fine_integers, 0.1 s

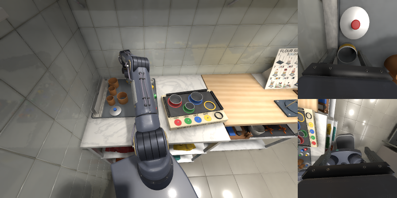R 369 -79 463, 0 0 -100, 0 -100 0, 110. L 127 811 33, 0 0 -100, -33 -94 0, 69. Base. Head 68 52. Camera 0 72 717, 23 57 -79, 93 -37 0
36882,-7897,46340,31404,1,-33,11000,12734,81054,3338,-30955,5331,21,6908,0,0,0,11864,9089

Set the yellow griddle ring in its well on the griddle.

36884,-7883,46340,31413,5,-17,11000,12685,81096,3340,-30950,5331,20,5308,5,3,-2,11842,9082
